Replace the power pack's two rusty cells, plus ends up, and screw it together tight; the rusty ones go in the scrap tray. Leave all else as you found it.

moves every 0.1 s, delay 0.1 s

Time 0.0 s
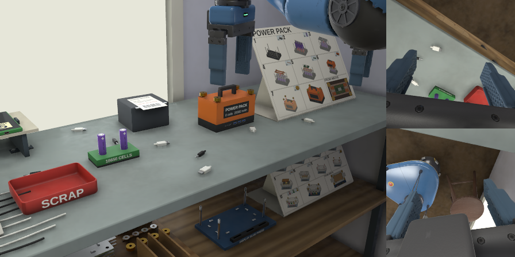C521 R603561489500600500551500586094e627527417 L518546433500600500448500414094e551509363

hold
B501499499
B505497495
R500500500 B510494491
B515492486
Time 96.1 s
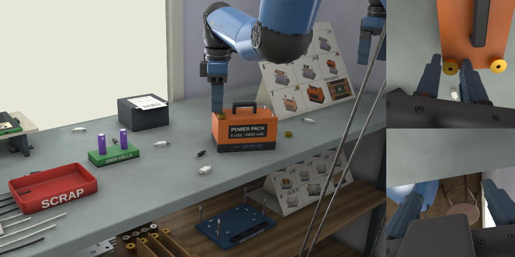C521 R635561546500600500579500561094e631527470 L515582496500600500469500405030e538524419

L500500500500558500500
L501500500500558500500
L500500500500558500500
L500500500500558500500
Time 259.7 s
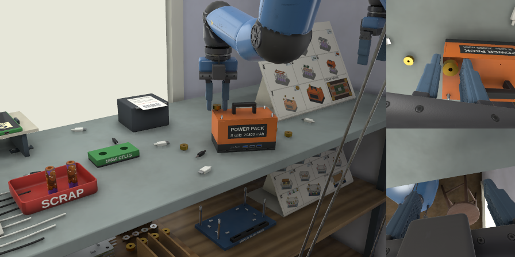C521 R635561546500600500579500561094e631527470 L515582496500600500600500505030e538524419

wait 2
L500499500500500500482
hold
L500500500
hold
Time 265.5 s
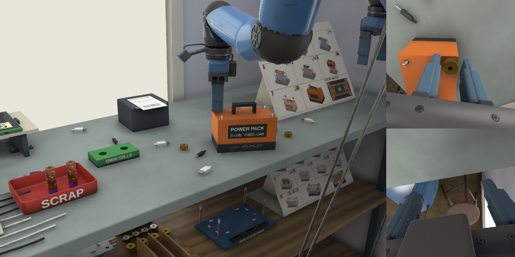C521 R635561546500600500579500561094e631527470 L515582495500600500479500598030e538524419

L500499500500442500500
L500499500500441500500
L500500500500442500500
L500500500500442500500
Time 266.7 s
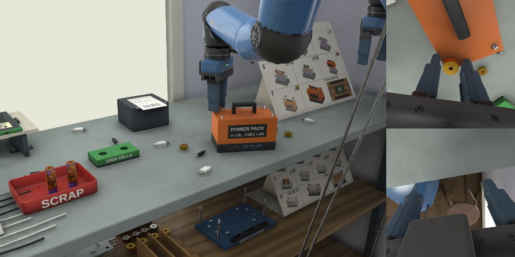C521 R635561546500600500579500561094e631527470 L515582496500600500476500403030e538524419

L500500499500442500500
L500499499500442500500
L500499500500442500500
L500500500500442500500
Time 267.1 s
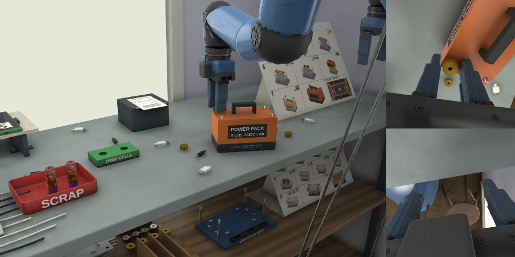C521 R635561546500600500579500561094e631527470 L516582496500600500561500421030e538524419

L500500500500441500500
L500500500500442500500
L500500500500455500500
L500500500500479500500
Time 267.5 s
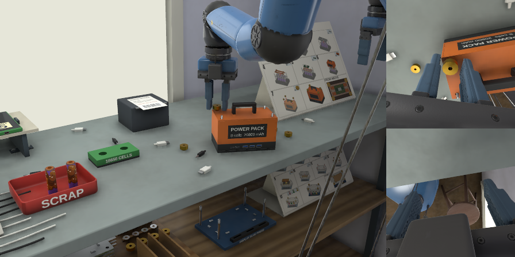C521 R635561546500600500579500561094e631527470 L516582496500600500600500495030e538524419

hold
hold
L500499500500500500482
hold
hold
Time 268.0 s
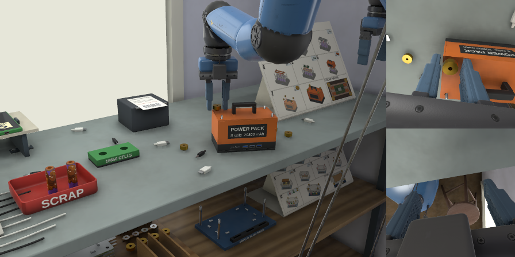C521 R635561546500600500579500561094e631527470 L516582496500600500600500506030e538524419

hold
hold
hold
L500500499500504500500
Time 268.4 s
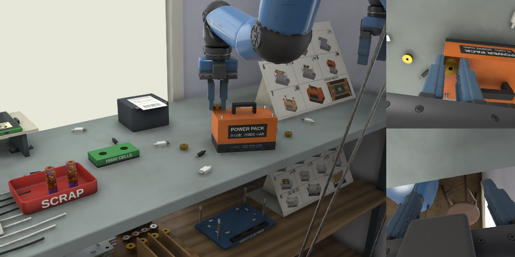C521 R635561546500600500579500561094e631527470 L515582496500600500600500506021e538524419

L500500499500525500500
L500500499500547500500
L500500500500556500500
L500500500500558500500
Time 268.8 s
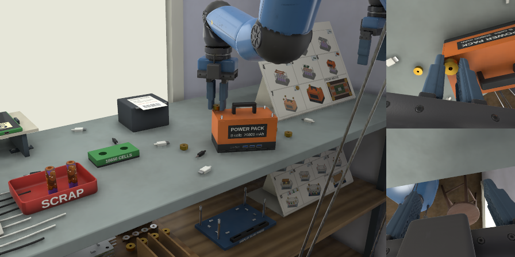C521 R635561546500600500579500561094e631527470 L515582496500600500586500448021e538524419

L500500500500558500500
L500500500500558500500
L500500500500559500500
L500500500500559500500
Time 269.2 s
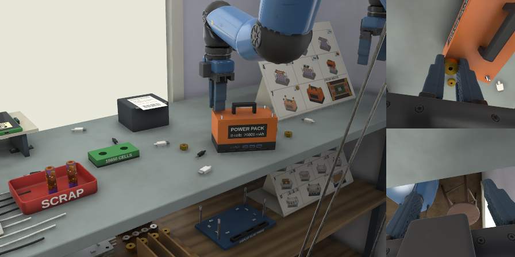C521 R635561546500600500579500561094e631527470 L516582496500600500513500401021e538524419

L500500500500558500500
L500500500500558500500
L500500500500558500500
L500500500500558500500
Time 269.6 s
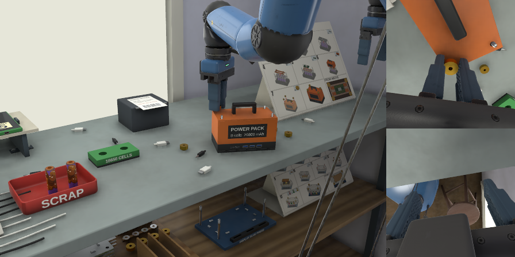C521 R635561546500600500579500561094e631527470 L516582495500600500431500428021e538524419

L500500500500558500500
L500500500500559500500
L500500500500559500500
L500500500500558500500
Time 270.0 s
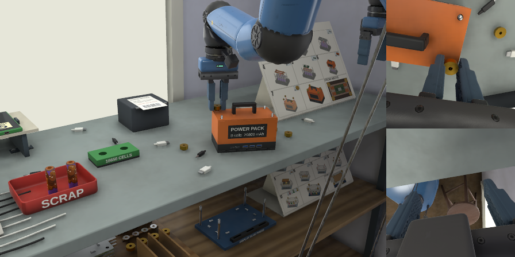C521 R635561546500600500579500561094e631527470 L515582495500600500400500510021e538524419

L500500500500558500500
L500500500500558500500
L500500500500558500500
L501500500500558500500
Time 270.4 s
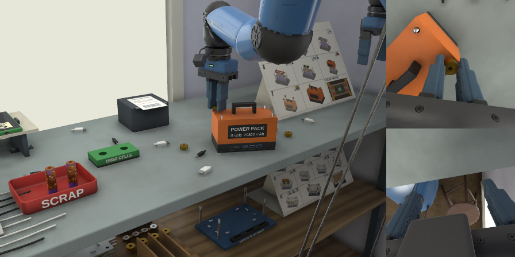C521 R635561546500600500579500561094e631527470 L515582495500600500445500583021e538524418

L501500500500558500500
L501500500500559500500
L501500500500558500500
L501500500499558500500
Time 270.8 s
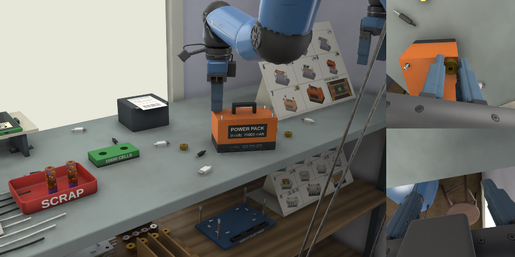C521 R635561546500600500579500561094e631527470 L515582496500600500531500595021e538524419

L501500500499558500500
L501500500500554500500
L500500500500534500500
hold
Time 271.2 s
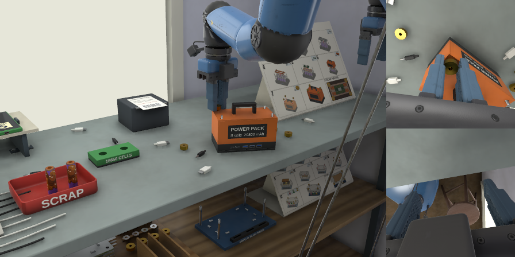C521 R635561546500600500579500561094e631527470 L515582496500600500587500550021e538524419

hold
L500500500500500500500
L501500500500500500510
hold
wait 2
